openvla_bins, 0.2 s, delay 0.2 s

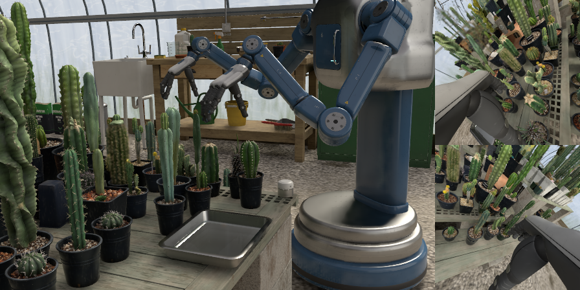R -186 -256 2449, 3 97 23, -93 11 -34, 136, tips 21 -15 175, 30 148 177, 6 149 178, -18 150 173, -40 147 146. L 30 -115 1847, 6 98 17, 93 -11 35, 136, tips 21 15 175, 30 -148 177, 6 -149 178, -18 -150 173, -40 -147 146. Camera 1101, -3 -97 -23

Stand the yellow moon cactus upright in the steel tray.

128 128 128 128 128 128 255 128 128 128 128 128 128 128 128 128 128 128 128 128 128 128 94 125 143 126 128 128 255 128 128 128 128 128 128 128 128 128 128 128 128 128 128 128
